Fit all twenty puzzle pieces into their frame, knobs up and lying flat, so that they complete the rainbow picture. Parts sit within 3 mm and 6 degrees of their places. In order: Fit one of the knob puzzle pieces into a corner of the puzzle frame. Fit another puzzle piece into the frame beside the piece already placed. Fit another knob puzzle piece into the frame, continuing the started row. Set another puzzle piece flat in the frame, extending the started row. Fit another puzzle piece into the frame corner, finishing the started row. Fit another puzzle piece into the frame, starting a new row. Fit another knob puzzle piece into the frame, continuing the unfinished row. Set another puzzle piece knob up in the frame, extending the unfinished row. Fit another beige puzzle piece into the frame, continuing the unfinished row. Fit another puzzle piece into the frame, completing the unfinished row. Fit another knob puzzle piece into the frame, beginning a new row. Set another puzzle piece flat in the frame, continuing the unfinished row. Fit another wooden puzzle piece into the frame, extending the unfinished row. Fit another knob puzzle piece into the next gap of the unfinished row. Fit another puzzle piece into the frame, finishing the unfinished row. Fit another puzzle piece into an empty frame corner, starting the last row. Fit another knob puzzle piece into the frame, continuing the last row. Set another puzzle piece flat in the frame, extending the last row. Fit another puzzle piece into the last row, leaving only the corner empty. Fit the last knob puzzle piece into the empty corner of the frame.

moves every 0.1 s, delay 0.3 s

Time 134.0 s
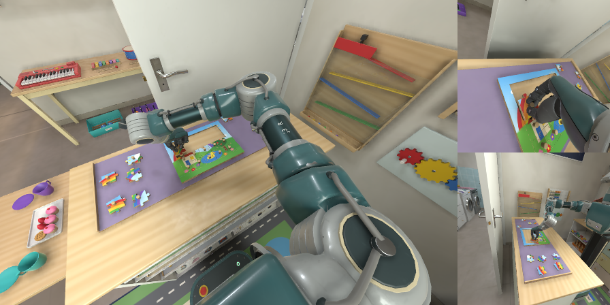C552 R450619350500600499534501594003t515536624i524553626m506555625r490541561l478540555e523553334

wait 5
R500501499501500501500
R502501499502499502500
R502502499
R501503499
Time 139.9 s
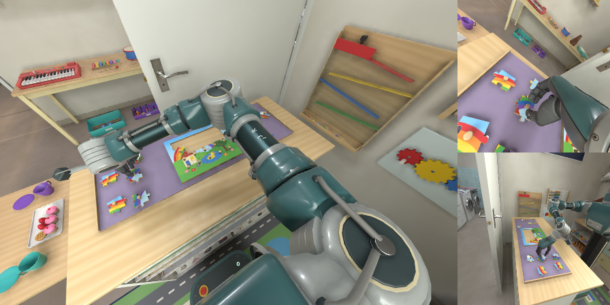C552 R411620323500600500447500585020t515530625i523564625m506564626r490540566l479539559e502554328

R500511499
R500511499t500504500i500497500m500497500
R500509498t500506500i500495500m500494500
R500506498i500495500
R500503499t500505500i500495500m500494500
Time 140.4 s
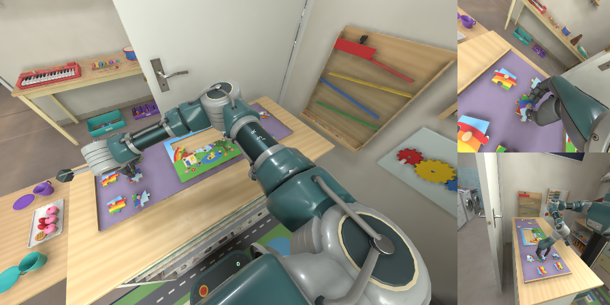C552 R411622323500600500447500585020t515530625i523564625m506564626r490540566l479539559e502555328

Rt500505500i500495500m500494500
Rt500505500i500495500m500494500
Rt500501499i500494499m500500499
R500502498t500506498i500498499m500497498
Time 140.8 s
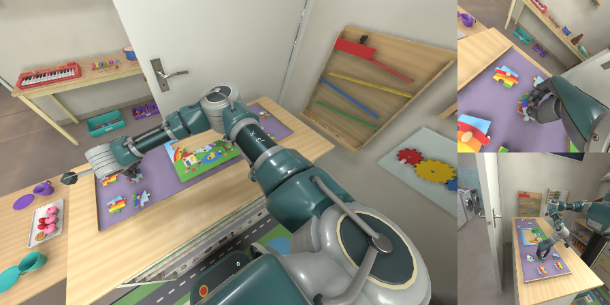C552 R411625323500600500447500585007t515536625i524558626m506558626r490540566l479539559e502557328

Rt501507497r500501498l500500498
R500500498r500500497
R499493499l501500497
R500486500t500505499i499498499r500500497l501501498
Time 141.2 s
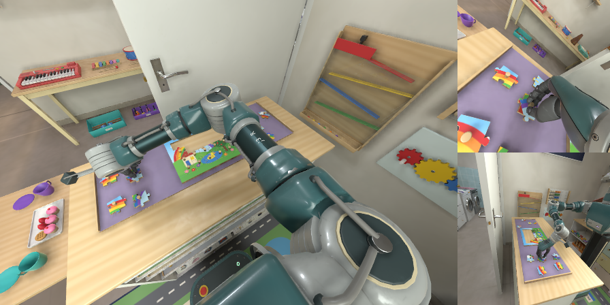C552 R411625323500600500447500585005t515536625i524556626m507556626r490540566l479539559e502557328

R506483503e507485504
R514484507
R524488516
R534494522
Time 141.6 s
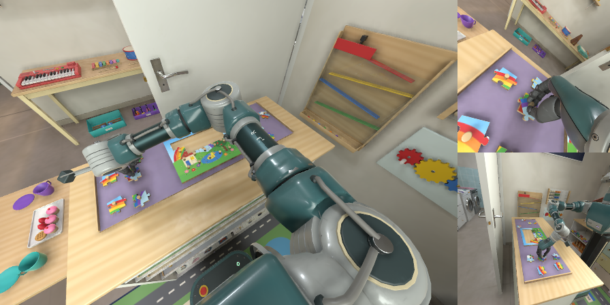C552 R411622323500600500447500585004t515537624i524557625m507556626r490540563l479539556e503555328

R542499527
R546500529e549494511
R547501530e550493508
R546500530e552496505
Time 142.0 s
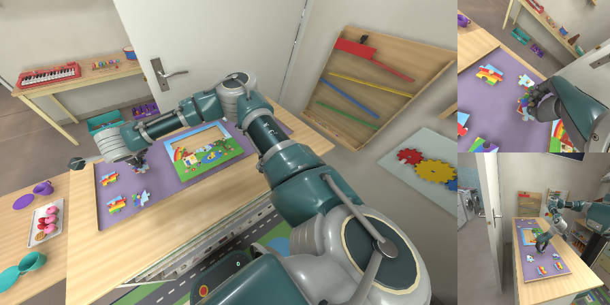C552 R421616330500600500447500585004t515537625i524557625m507556626r490540562l479540556e514551332

R547501530e551498501
R546502529499500500500e550499499
R538500525e541498496
R529500520
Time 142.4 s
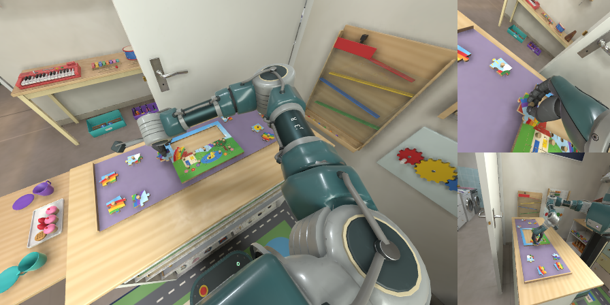C552 R441616344500600500447500585004t515537625i524557625m507556626r490540562l479540556e535549336

R519505512
R511507506
R505510502
R501509500
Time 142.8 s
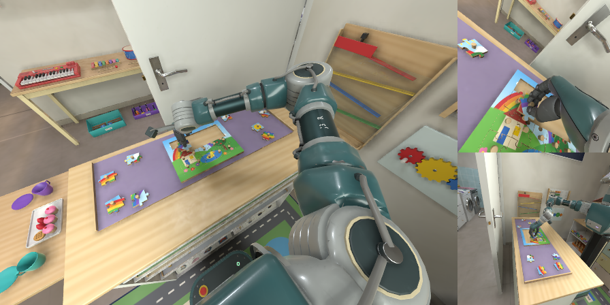C552 R459615356500600500447500585004t515537625i524557625m507556626r490540562l479540556e555547334

R499506499
hold
hold
hold
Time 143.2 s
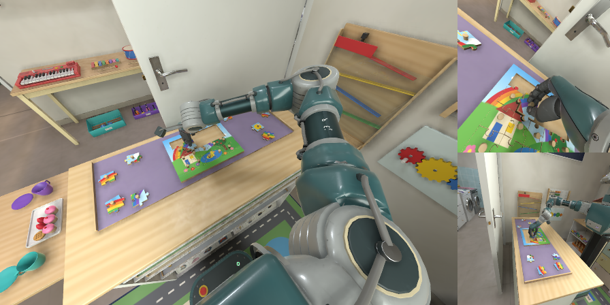C552 R461618357500600500447500585004t515537625i524557625m507556626r490540562l479540556e556549334

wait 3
R500500498500499499500
R500501498501498499500
R500502499501498499500
R500503499
R500504499
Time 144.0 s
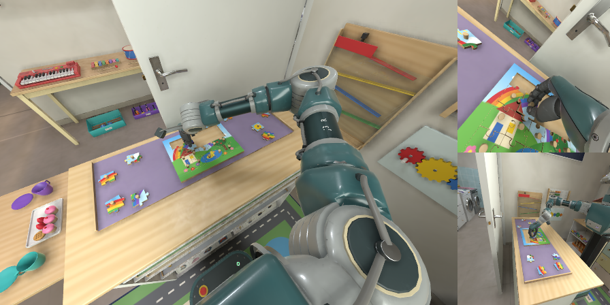C552 R461619357500600499447501585004t515537625i524557625m507556626r490540562l479540556e556549334

R500504499
R500504499
R500504499
R500504499
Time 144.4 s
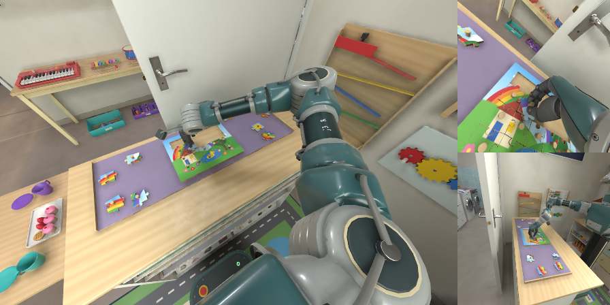C552 R462620357501600500445501584004t515537625i524557625m507556626r490540562l479540556e555550334

R500503499
hold
hold
hold
